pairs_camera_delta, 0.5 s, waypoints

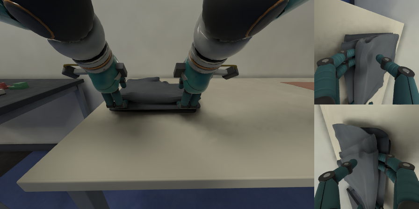R 80 -34 329, -2 31 95, 0 95 -31, 41, tips 0 -29 146, 12 29 147, -12 29 147. L -110 -37 331, -2 30 95, -1 -95 30, 41, tips 0 29 146, 12 -29 146, -12 -29 146. Base. Head 0 26. Camera 974, 0 -90 -44

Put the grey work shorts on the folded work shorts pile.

R: position x=+1 y=+24 z=-43 rotation rx=-0.5 ry=+0.0 rz=-0.1 grip=+1 thumb thumb_x=+0 thumb_y=+0 thumb_z=+0 index index_x=+0 index_y=+1 index_z=+0 middle middle_x=+0 middle_y=+1 middle_z=+0 | L: position x=+1 y=+28 z=-44 rotation rx=-0.8 ry=+0.1 rz=+0.2 grip=+8 thumb thumb_x=+0 thumb_y=+0 thumb_z=+0 index index_x=+0 index_y=-6 index_z=+2 middle middle_x=+0 middle_y=-7 middle_z=+1 | base forward=+0 left=+0 turn_left=+0.0
